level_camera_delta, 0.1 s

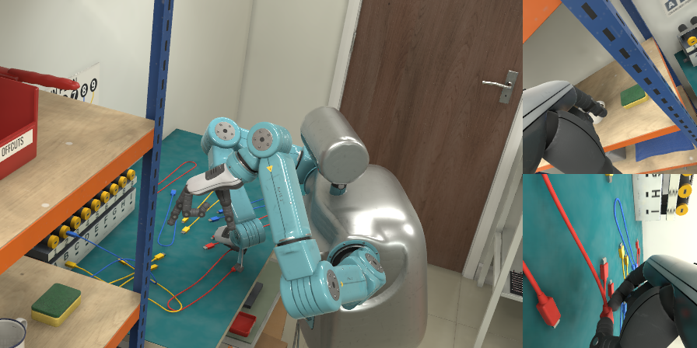R 85 1121 1697, 36 73 57, -84 0 54, 4, tips 18 33 107, 18 60 108, 7 45 62. L -14 727 1176, 0 100 0, 100 0 9, 72, tips 15 12 123, 16 -105 124, 6 -44 74. Base. Camera 1938, 7 46 89, 99 -14 0

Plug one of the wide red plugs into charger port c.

R474464488500491500496t500510495i502491495m500500500 L500500500500500500501t500500500i500500500m500500500 B500500500
